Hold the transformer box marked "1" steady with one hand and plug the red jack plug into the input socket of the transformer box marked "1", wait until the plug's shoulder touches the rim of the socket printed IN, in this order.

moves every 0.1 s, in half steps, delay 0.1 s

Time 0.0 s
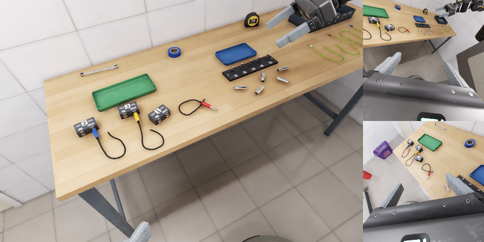C550 R563579387422563499508512599110e673514367 L504567263537548580592470475110e476568156

hold
R492510499499502497500 L491506508501500503500
R480526498498506493460 L478516522503500505460
R463548497498510487460 L462530540505500510460
R451564497497516482460 L446538556508502513460
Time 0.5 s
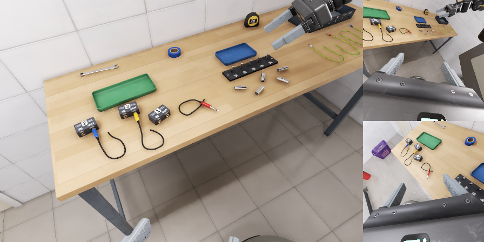C550 R561581386423564499510512599096e671514370 L503568264536547580593472474096e476569158

R442576496497518478463 L435546565510502516460
R439582495497520478500 L429550572511500518461
R437584493498522479500 L429552572510500520500
R437584493499522477500 L429552572510500520500
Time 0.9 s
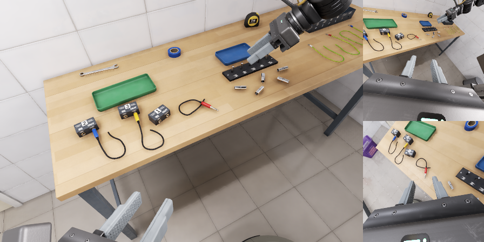C550 R549598386435575507524512596044e655521385 L489578278532546583595485472031e475574166

R437582493499522477500 L428550574510498520500
R437584494499524477500 L428552574508498520500
R439580495500524479500 L426550573508498520500
R441578494502522480500 L426550573510500522500
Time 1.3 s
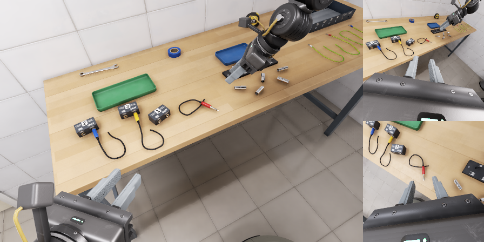C550 R536614384449584515540508591044e631541398 L475588293527544586596499471028e475578177

R447568494502520482500e377586505 L427550571510498522500
R456558494503518484500e392556497 L429550572508498521500
R465544497502514488500e416528494 L431548570508498520500
R476534497503510490500e438512497 L434546567508500520500
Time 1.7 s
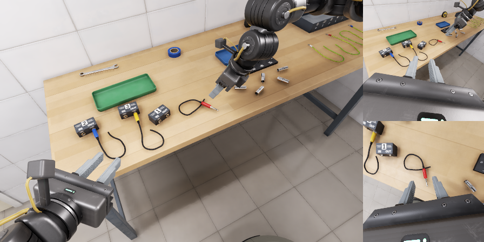C550 R526627383461589522552502585044e607559400 L461598307521542588595514471028e475578190

R487520500502506494500e461504496 L439542560507498519500
R494508500e482500498 L448534553505498516500
L460526540505498512500
L470518528503498509500
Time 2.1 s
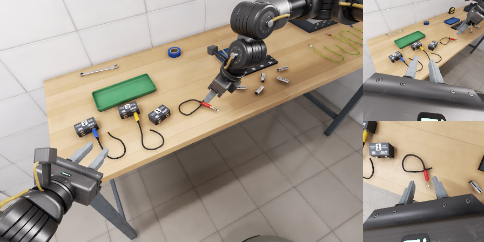C550 R524631383465591524556500583044e598561399 L450606319516540590592526472028e476575204

L482512517
L491502508
hold
L498498499
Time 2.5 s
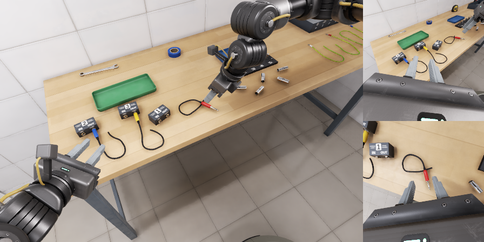C550 R524631383465591524555500583044e598561399 L447608322515540590592529472028e477573211

hold
L500500500
R503502499500500500475
R507512498500498500500
R513524498
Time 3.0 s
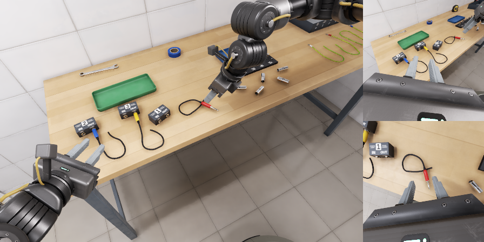C550 R524631383465591524555500583044e598561399 L447608322514540590592529473028e477573211

R521536498500496500500
R521544498500494500500
R517544499
R509538499e513506500
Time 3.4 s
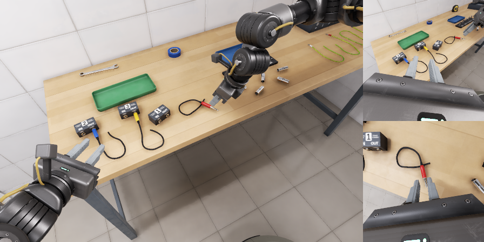C550 R528639383464591523553500585019e602563399 L447608322514540590592529473028e477573211

R504528499
R501518498
hold
hold
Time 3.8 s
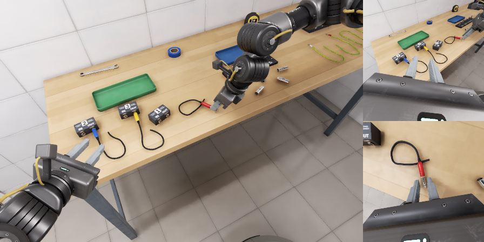C550 R528644382464591522553500585019e604564399 L447608322514540590592529473028e477573211

hold
R500502500
R500506500498498499500
R500508500
R500510500
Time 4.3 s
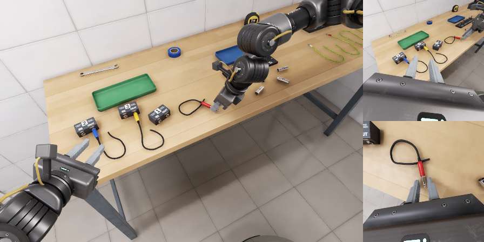C550 R528645382464591521552500585019e604564399 L447608322514540590592529473028e477573211

R501510498
R501510498
R500510500
R500512500
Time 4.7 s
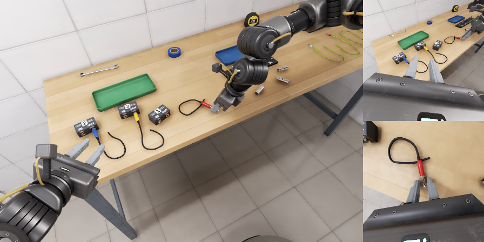C550 R528647382464591521552500586019e604565399 L447608322514540590592529473028e477573211

R500500500
hold
hold
hold
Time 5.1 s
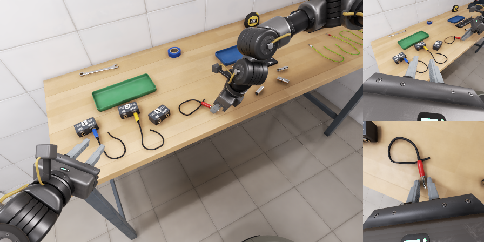C550 R528647382464591521552500586019e604565399 L447608322514540590592529473028e477573211

hold
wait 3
R500498500500500500481
hold
hold
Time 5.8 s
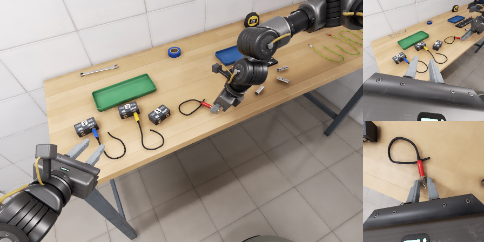C550 R528647382464591521552500586018e604565399 L447608322514540590592529473028e477573211

hold
hold
hold
R501476498
R501452498
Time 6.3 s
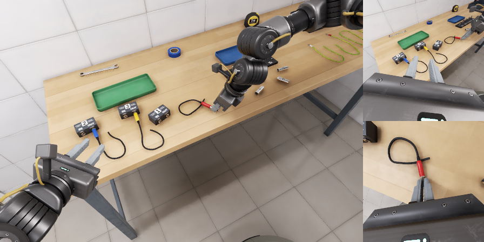C550 R528647382464591521552500586005e604565399 L447608322514540590592529473028e477573211

R500422500
R498406499
R489394494503492499500e475448507
R475396488504482495500e458438507
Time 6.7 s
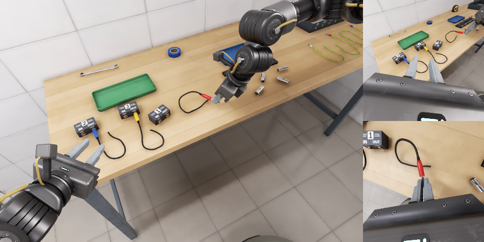C550 R528634382464591521552501586005e604560400 L447608322514540590592529473028e477573211

R449414475507466492500e437440505
R427438464507452490500e418446495
R415466458510444488500e411454490
R411482457509440490500e414454485
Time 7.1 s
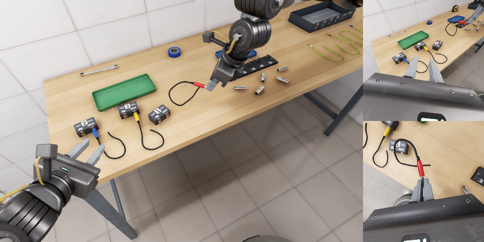C550 R520617378464592517533495594005e593549401 L447608322514540591592529473028e477573211

R413492457509440492500e419458483
R413494457510440495500e423468478
R415494458509440497500
R413494457509440497500
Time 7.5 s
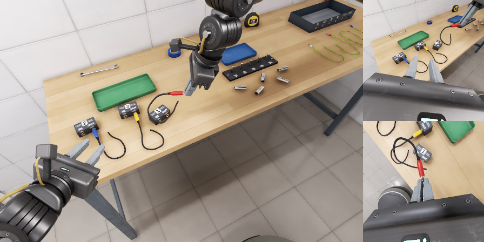C550 R502615370464593508492488599005e576541397 L447608322514540590592529473028e477573211

R413494457509440499500
R413494457511442499500
R415494456510440501500
R413494456510440503500
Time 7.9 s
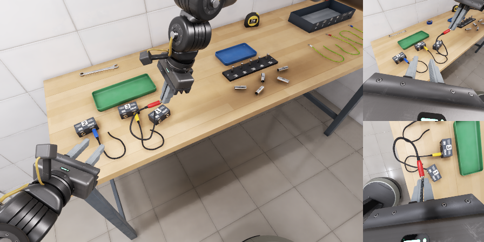C550 R487614362464593500457483589005e561540391 L447608322514540590592529473028e477573211

R413494457510440503500
R413494457509440505500
R419494457509442505500
R423494459508446507500
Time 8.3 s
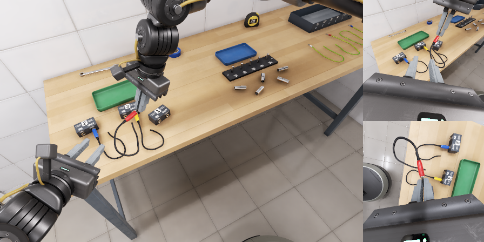C550 R468613353465593491423477559005e547539382 L447608322514540590592529473028e477573211

R432496457508456507500
R444500457506466506500
R465504459503480503500
R481504467
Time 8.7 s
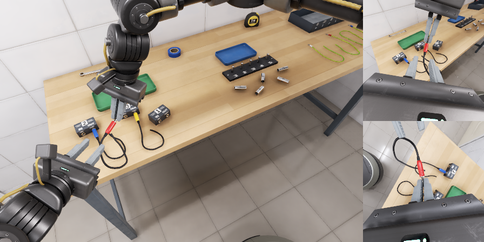C550 R454612344466593484409471531005e536537371 L447608322514540590592529473028e477573211

R493502481
R498500493
hold
hold
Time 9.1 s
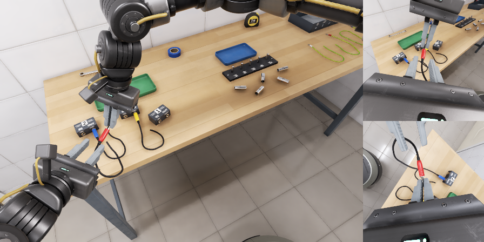C550 R451613340466593484408471527005e533538368 L447608322514540590592529473028e477573211

hold
hold
hold
hold
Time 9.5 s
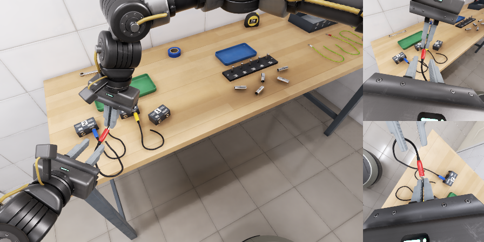C550 R451613340466593484408471527005e533538368 L447608322514540590592529473028e477573211

hold
L501504509
L505508518497500501500
L507512530
L507516538496498501500
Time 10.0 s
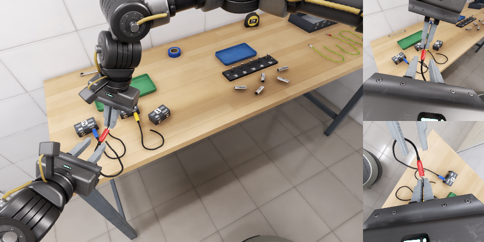C550 R451613340466593484408471527005e533538368 L447609324514541590592529472028e478573213

L508518540496498501500
L507516538495498503500
L505514531495498503500
L505512525
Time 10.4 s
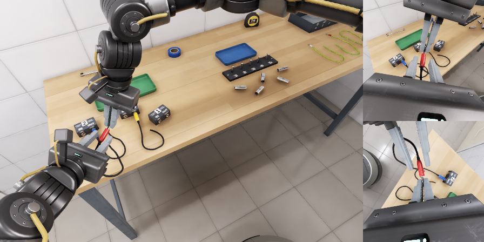C550 R451613340466593484408471527005e533538368 L448613332513544589592529472028e480571222

L503508516
L501506511
hold
hold
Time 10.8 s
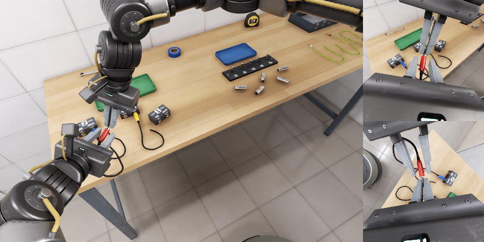C550 R451613340466593484408471527005e533538368 L449615335513544589592529472028e483569228

hold
L500498500497500501472
hold
L502498501500500500500
hold
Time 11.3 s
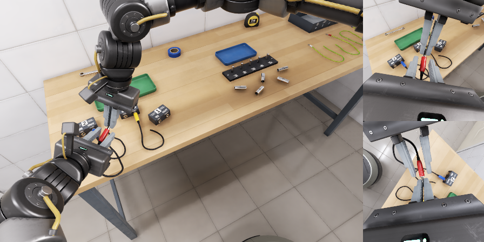C550 R451613340466593484408471527005e533538368 L449614335512545588591529472021e483568228

hold
hold
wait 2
R500500500500500500520
hold
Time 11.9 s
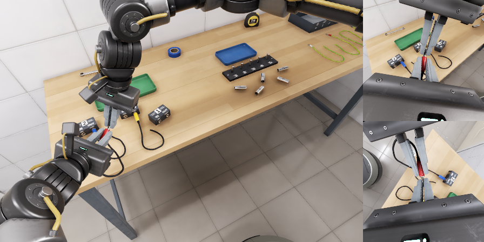C550 R451613340466593484408471527005e533538368 L449614335512545588592529473011e483569228

hold
hold
R504488501
R511470504
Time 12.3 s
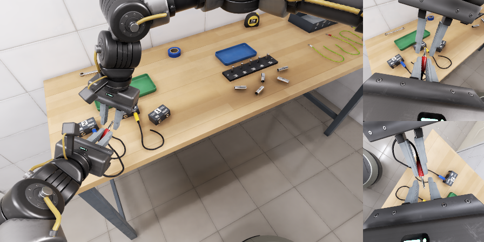C550 R451613340466593484408471527025e533538368 L449614335512545588592529472011e483569228

R521458513498508499500
R529460522494524494500
R532474531491540489500
R530492533490548486500 L500500500
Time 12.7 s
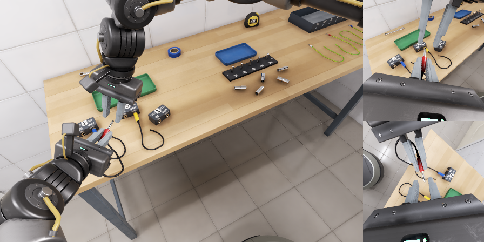C550 R454606342466593484410473534025e536534371 L449614335512545588592529472011e483569228

R525508533488554484500 L500500500500496500500
R523516533488556484500 L502500501498492499500
R523518533490556484540 L506496500498486499500
R523518533492554487540e503502503 L508492501498482499500
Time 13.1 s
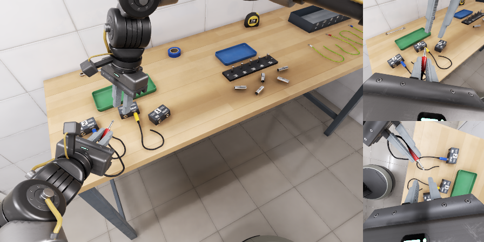C550 R460606349471595488426485565025e538535373 L449614335510545589592529475011e482570226

R521518532492556487540e505492504 L510490501500478500500e495534456
R521520532493556489540e505490504 L512490502500474500500
R522520530493556489540e505490504 L512492502500474500500
R522522530495556490540 L512490502501474498500
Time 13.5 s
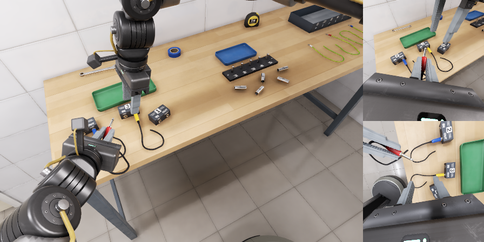C550 R464610355476597493455495589056e539534374 L451613335497546589595529488011e481577218

R521520532495558490529e503500503 L510490501500474500500
R521522532495558490500e503498503 L513490500500472500500
R521520532497558491500 L513490500500474500500
R521520532496556492500e503500503 L511488499503474499500
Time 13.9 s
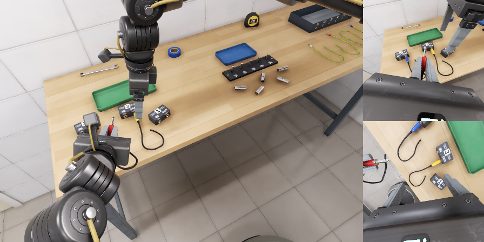C550 R468615362481598498493501600099e540534375 L453611336482547587596528505011e483583215

R522522530498556493500e503502503 L510492501503474499500
R521520532498558493500 L510490501502474501500
R519520531500558494500 L512490502502474501500
R520520529499554496500e500502500 L513490500504474501500
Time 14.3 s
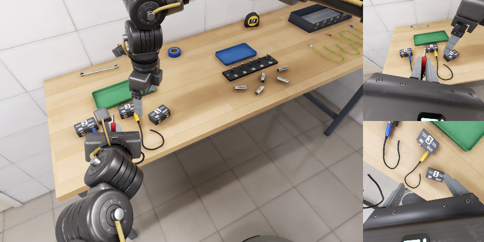C550 R472619368486599502532502595099e540535376 L455609336467546583593527523011e485587215

R519518525499548496500 L512492502504478501500
R516514522501542496500 L511494499504480501500
R513512519501534496500e500498500 L506494500502484501500
R508508513501524498500e500494500 L504494499502488501500
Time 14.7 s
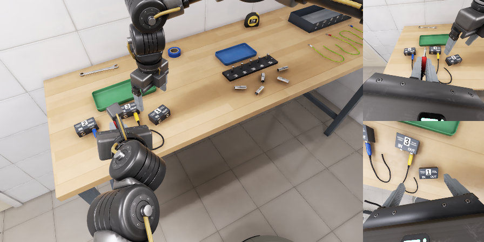C550 R476622373491599506562501578099e540536376 L457607336454544577589527538011e488591217

R506504508500514500500e502492501
hold
hold
hold
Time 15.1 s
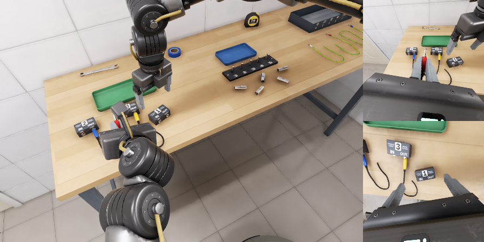C550 R478624375492599507571501570099e540535376 L458607336450543575586527543011e489592217

hold
R503516499501502498500
R503532499501502498490
R505552497
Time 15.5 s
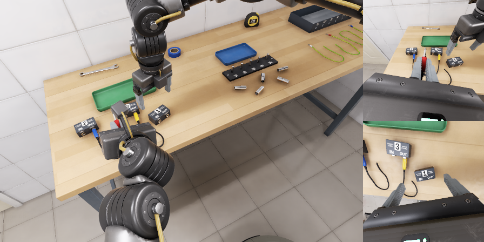C550 R478625375492599507571500570099e540535375 L458607336450543575586527542011e489591218

R505562497
R507568498
R504564499500502500500
R502554501
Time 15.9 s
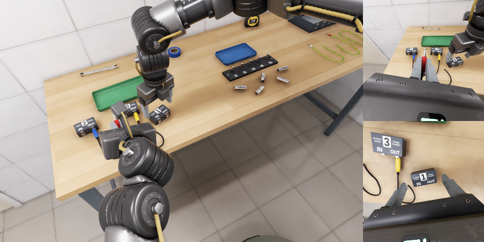C550 R479638375493599507572500570089e539543375 L458607336450543575586527542011e489591218

R497542501
R497530501
R500520500
R500510500
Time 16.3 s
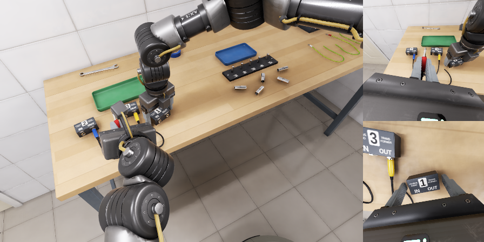C550 R478646375493600507572500569089e538549373 L458607336450543575586527542011e489591218

hold
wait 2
R500498500502500501460
R500498500500500500460
R500500500500500500460
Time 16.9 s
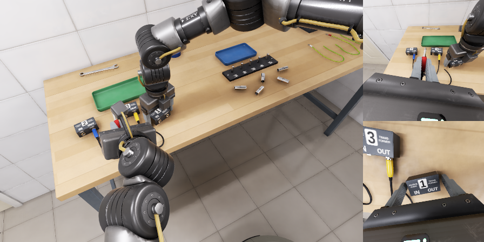C550 R478647375493599508572500569089e538550373 L458607336450543575586527542011e489591218

R500500500500500500460
R500500500500500500460
R500500500500500500490
R500488500500500500490
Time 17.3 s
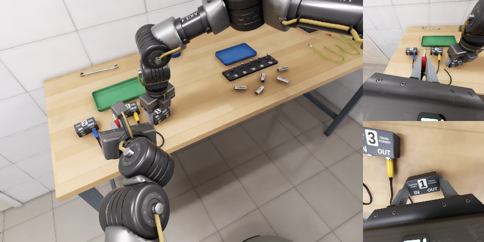C550 R478647375493599508572500569069e538550373 L458607336450543575586527542011e489591218

R501466498500500500490
R497436497
R489410494501504504500 L503498499500498500500
R473400487501508509500
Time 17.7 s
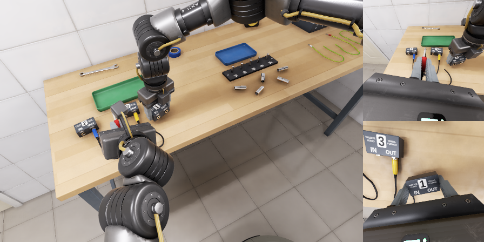C550 R478639375493599508572500569069e538546374 L458607336450543575586527542011e489591218

R451402476500516515500
R431408465498524520500
R416416461498528527500
R417424459498528527500
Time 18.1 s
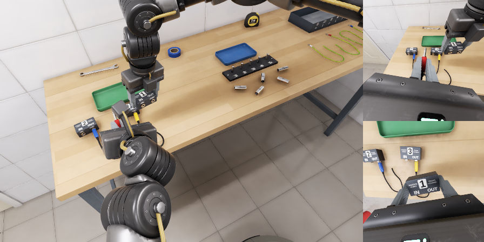C550 R468620370482598509580509559069e538536373 L458607336449543575586527543011e489591218

R421428458496526526500e478470472
R441442454497522522500
R466462447496514518500
R492482451499508510500
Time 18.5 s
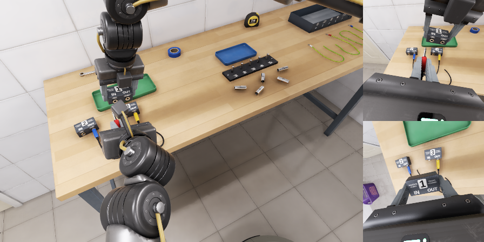C550 R454607362468594511586524545069e534531368 L458607336449543575586527543011e489591218

R505494464
R508500475
R506502487
hold
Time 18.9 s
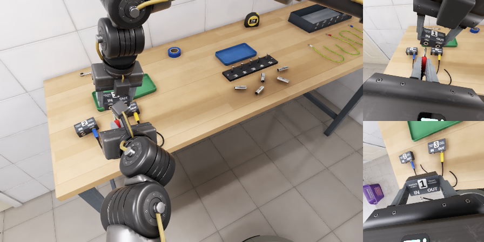C550 R454606355466593511586527543069e533530368 L458607336449543575586527543011e489591218

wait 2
L499500502
L496498505502502501500
L495498509
L494498511
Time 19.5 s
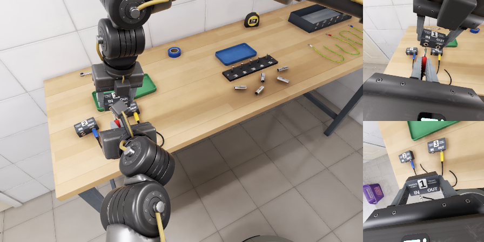C550 R454606355466593511586526543069e533530368 L458607336449543575586527543011e489591218

L496498511
L496496511
L494496511
L494496511
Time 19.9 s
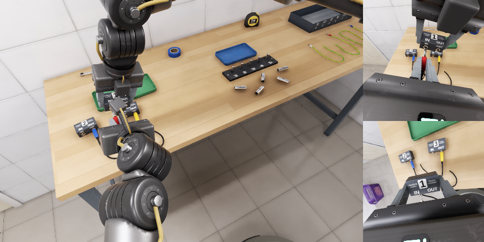C550 R454606355466593511586526543069e533530368 L457607338450542575586527543011e489590220

L497498510
L497498510
R501498498 L497498510
R501498496 L495498509
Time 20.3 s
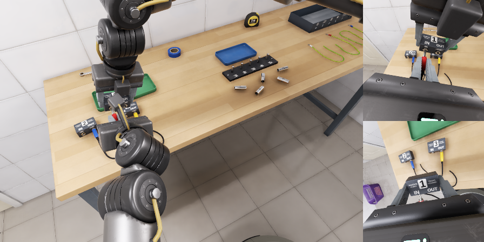C550 R454606355466593511586526543069e533530368 L456606341450542575586527543011e489589222

L494496511
R502500492 L494496511
R503500490 L494496511
R504500489 L496496511
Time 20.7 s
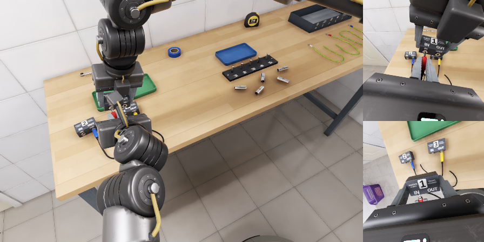C550 R454606355466593512587526542069e533530368 L455606342450542575586527542011e490588224

L494496513
L493496515
L492496518
L489494520
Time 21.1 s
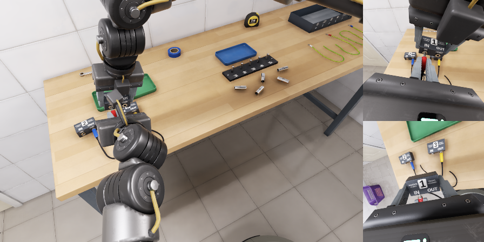C550 R454606356466593512587527541069e533530368 L455606343450542576587527542011e490587225

R501498498500498500500 L501498498
hold
R501498498500498500500 L503500497
hold
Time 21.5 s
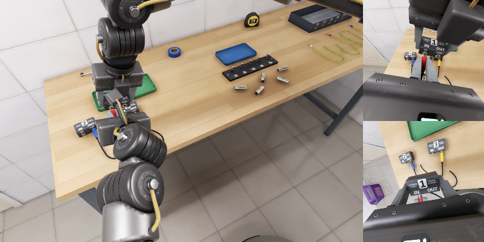C550 R454606355466593511587527542069e533530368 L454606343450542576586527542011e490587225

hold
hold
hold
R501498496 L500500500502500501500
R502498494 L499498502
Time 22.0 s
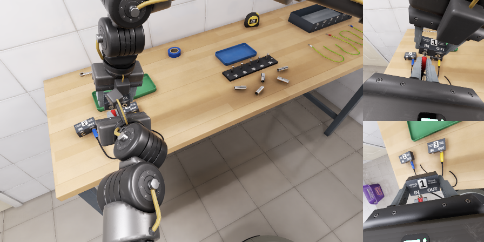C550 R454606355466593511587527542069e533530368 L454606343449542575586527543011e490587225

R502498492500498500500 L496498505
R503498490 L496498507
R504500489 L495498509
R504500487 L495498509500500500500
